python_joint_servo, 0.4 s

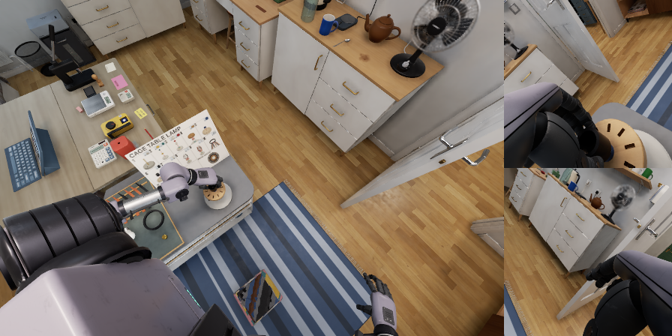R joints -20 30 97 59 -31 -36, 387 -374 157, 21 12 -97, 91 34 23, 96, tips 15 -12 123, 26 106 124, 5 106 125, -16 106 122, -40 102 103. L joints -39 33 117 39 -39 -22, 261 350 180, 0 2 -100, -87 49 1, 29, tips 14 -24 124, 22 -69 125, 5 -68 125, -12 -42 56, -28 -39 51. Torso joints 639. Base. Head 44 67. Camera 202 41 1008, 28 27 -92, 69 -72 0
right.servo_j([-0.346, 0.530, 1.692, 1.035, -0.536, -0.629])
right.gripper.move(0.096)
right.move_thumb(0.015, -0.012, 0.123)
right.move_index(0.026, 0.106, 0.124)
right.move_middle(0.005, 0.106, 0.125)
right.move_ring(-0.016, 0.106, 0.122)
right.move_little(-0.040, 0.102, 0.103)
left.servo_j([-0.684, 0.584, 2.037, 0.684, -0.681, -0.389])
left.gripper.move(0.029)
left.move_thumb(0.014, -0.024, 0.124)
left.move_index(0.022, -0.069, 0.125)
left.move_middle(0.005, -0.068, 0.125)
left.move_ring(-0.012, -0.042, 0.056)
left.move_little(-0.028, -0.039, 0.051)
torso.move(0.639)
base.move(0.000, 0.000, 0.000)
head.move(0.768, 1.172)

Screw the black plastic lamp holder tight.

right.servo_j([-0.349, 0.533, 1.693, 1.037, -0.533, -0.628])
right.move_index(0.026, 0.105, 0.124)
left.servo_j([-0.424, 0.706, 1.887, 1.287, -1.232, -1.401])
left.gripper.move(0.014)
left.move_thumb(0.016, -0.040, 0.120)
left.move_index(0.022, -0.062, 0.123)
left.move_middle(0.005, -0.061, 0.123)
left.move_ring(-0.012, -0.043, 0.055)
left.move_little(-0.028, -0.040, 0.050)
